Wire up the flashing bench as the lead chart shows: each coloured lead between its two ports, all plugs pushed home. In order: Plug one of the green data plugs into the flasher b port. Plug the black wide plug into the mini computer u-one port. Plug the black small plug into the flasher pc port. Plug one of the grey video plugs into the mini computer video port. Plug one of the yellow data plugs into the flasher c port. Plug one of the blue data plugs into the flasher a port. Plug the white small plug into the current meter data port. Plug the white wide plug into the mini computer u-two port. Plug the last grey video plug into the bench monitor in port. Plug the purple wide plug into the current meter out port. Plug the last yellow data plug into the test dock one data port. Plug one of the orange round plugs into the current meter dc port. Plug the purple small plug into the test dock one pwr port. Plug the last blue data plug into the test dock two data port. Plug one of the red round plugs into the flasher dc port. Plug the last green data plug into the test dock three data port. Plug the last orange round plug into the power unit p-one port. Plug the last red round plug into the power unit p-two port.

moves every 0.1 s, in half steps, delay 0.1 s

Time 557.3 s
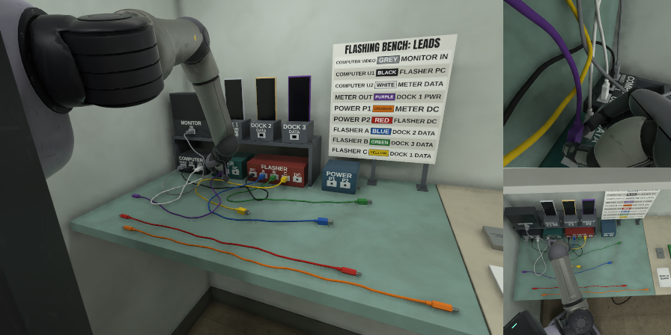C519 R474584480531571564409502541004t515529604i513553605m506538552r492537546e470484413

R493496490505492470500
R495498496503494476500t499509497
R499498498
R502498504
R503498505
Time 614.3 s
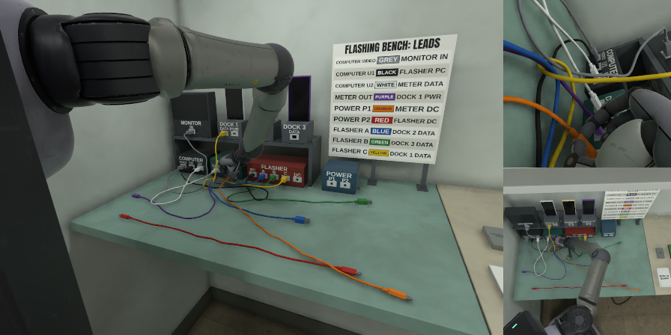C519 R480587474500592540427473563001t516528591i516545592m506538552r492537546e512501392

R505494504
R502498508500502500500
hold
hold
hold
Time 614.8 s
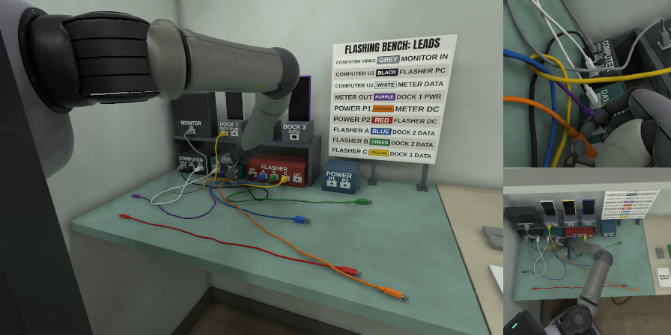C519 R482586475502592539431473567001t516528591i516545592m506538552r492537546e514503390

hold
R491498487
R486498473
R486498473
R493498481
hold
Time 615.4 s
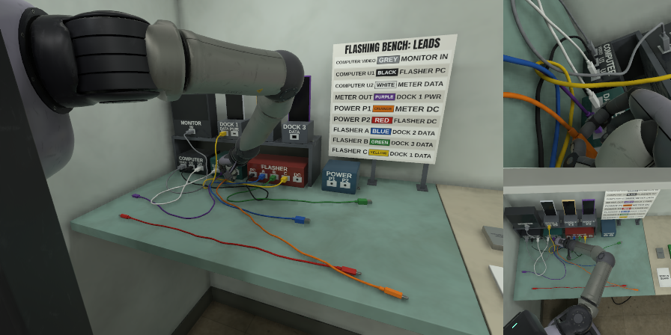C519 R480586472502592539431473567001t516529591i516545592m506538552r492537546e517505387

Rt500509495
hold
hold
hold
hold
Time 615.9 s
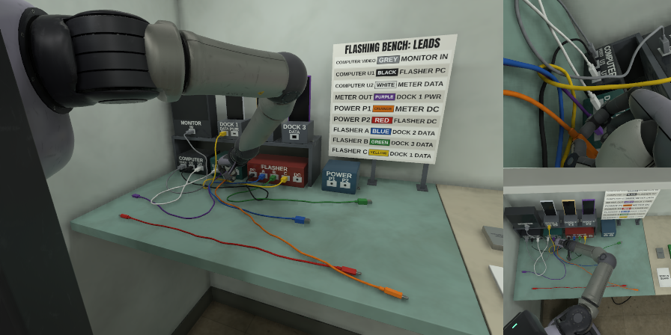C519 R480586471502592539431473567001t515529591i516546592m506538552r492537546e517505386

hold
R494476492499500498500
R491450487498498496500
R486418478500496496500
R481396472499494494500
